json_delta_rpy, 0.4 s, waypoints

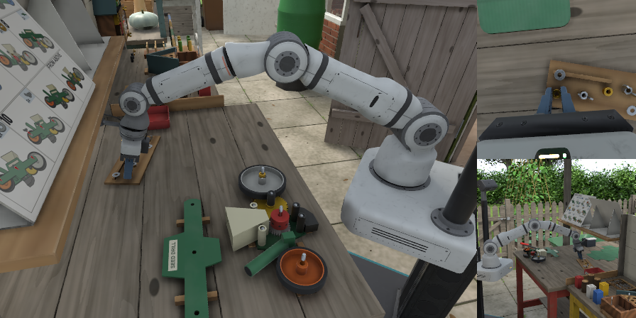R 726 408 29, 20 19 -96, 68 -74 0, 17. Base. Camera 101 865 568, 41 -71 -57, -87 -50 0

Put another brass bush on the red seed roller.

{"arm": {"position": {"x": -40.0, "y": -15.0, "z": 68.9}, "rotation": {"roll": 0.0, "pitch": -0.1, "yaw": 0.0}, "grip": 0.00}, "base": {"forward": 0.1, "left": 0.0, "turn_left": 0.0}}
